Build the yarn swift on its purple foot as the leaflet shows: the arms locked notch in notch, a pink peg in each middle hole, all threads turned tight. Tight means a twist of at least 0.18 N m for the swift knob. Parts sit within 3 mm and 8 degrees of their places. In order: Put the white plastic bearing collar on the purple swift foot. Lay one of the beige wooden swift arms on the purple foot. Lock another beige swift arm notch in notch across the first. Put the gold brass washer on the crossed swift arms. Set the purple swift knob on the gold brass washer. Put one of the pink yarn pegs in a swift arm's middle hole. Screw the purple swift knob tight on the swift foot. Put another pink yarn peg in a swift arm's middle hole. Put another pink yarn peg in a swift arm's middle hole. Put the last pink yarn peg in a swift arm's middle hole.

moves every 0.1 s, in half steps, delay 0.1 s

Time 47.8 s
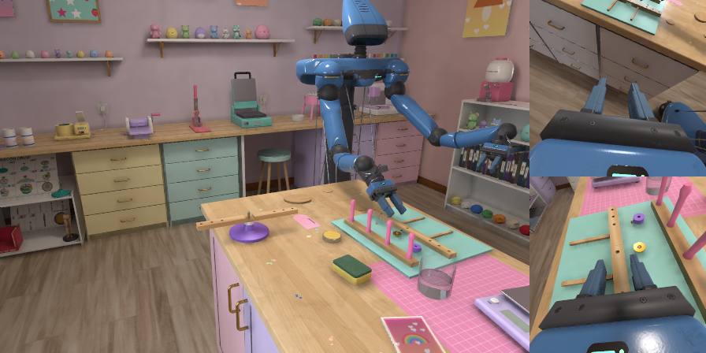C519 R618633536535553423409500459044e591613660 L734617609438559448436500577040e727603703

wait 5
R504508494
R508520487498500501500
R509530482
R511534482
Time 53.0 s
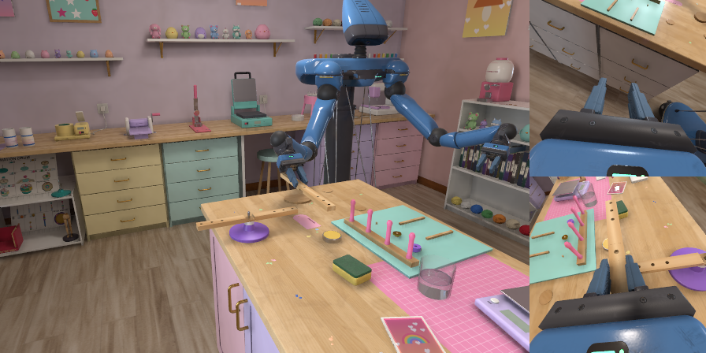C519 R534611554531553421407500463029e551610665 L733617609438559448436500577040e726603703

B500460498
B500452498
B501448498
B501446498
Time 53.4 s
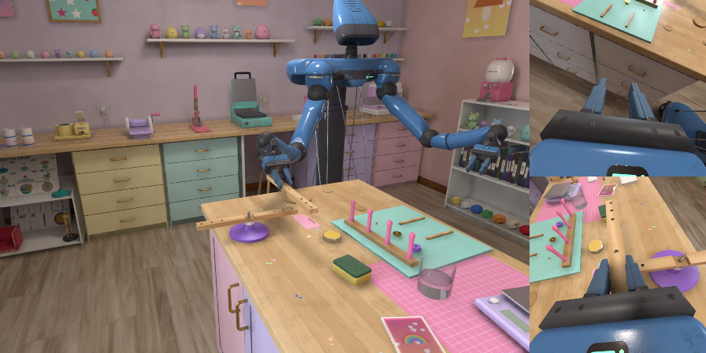C519 R514612547531553421407500464029e530610657 L714617601437559449437500577040e704603694

B500446498
B500449499
B500456499
B500464498
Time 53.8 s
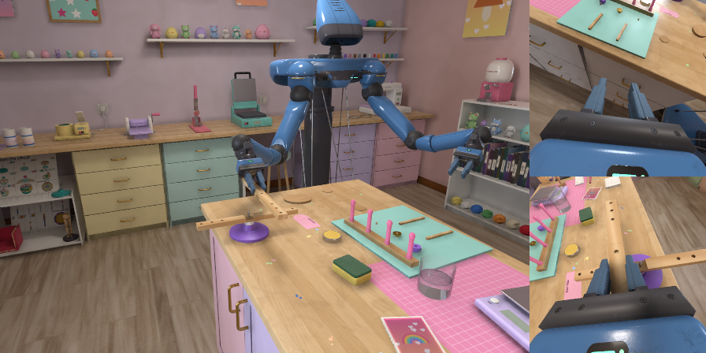C519 R491612538530553421407500464029e508610649 L691617592437559449437500578040e683603685

B500475499
B500487500
hold
hold
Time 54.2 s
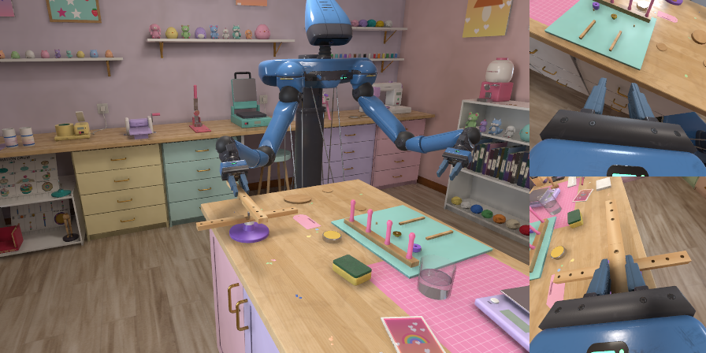C519 R482612535530553421407500465029e501610647 L681617588437559449437500578040e676603682

hold
hold
hold
hold
